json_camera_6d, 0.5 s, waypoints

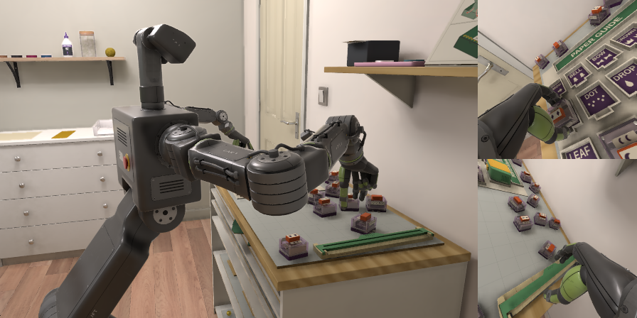R 290 104 956, 2 97 24, 66 -19 73, 66, tips 15 6 125, 24 87 125, 6 88 125, -10 40 66, -21 39 59. L 15 -8 1798, 1 97 25, -97 7 -25, 51, tips 15 -14 125, 24 -80 125, 7 -80 126, -10 -43 56, -22 -42 51. Base. Camera 1339, -1 -97 -24
{"right": {"position": [0.290, 0.104, 0.956], "rotation": [-0.752, -0.144, 0.644, 0.659, -0.193, 0.727], "gripper": 0.066, "thumb": [0.015, 0.006, 0.125], "index": [0.024, 0.087, 0.125], "middle": [0.006, 0.088, 0.125], "ring": [-0.010, 0.040, 0.066], "little": [-0.021, 0.039, 0.059]}, "left": {"position": [0.015, -0.008, 1.798], "rotation": [0.257, 0.243, -0.935, -0.966, 0.074, -0.246], "gripper": 0.051, "thumb": [0.015, -0.014, 0.125], "index": [0.024, -0.080, 0.125], "middle": [0.007, -0.080, 0.126], "ring": [-0.010, -0.043, 0.056], "little": [-0.022, -0.042, 0.051]}, "base": [0.000, 0.000, 0.000]}

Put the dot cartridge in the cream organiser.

{"right": {"position": [0.290, 0.104, 0.955], "rotation": [-0.752, -0.145, 0.643, 0.659, -0.194, 0.726], "gripper": 0.066, "thumb": [0.015, 0.007, 0.125], "index": [0.024, 0.087, 0.125], "middle": [0.006, 0.088, 0.125], "ring": [-0.010, 0.040, 0.066], "little": [-0.022, 0.040, 0.058]}, "left": {"position": [0.009, -0.056, 1.769], "rotation": [0.257, 0.243, -0.935, -0.966, 0.074, -0.246], "gripper": 0.061, "thumb": [0.015, -0.009, 0.125], "index": [0.024, -0.084, 0.125], "middle": [0.007, -0.084, 0.126], "ring": [-0.010, -0.040, 0.063], "little": [-0.021, -0.039, 0.058]}, "base": [0.000, 0.000, 0.000]}
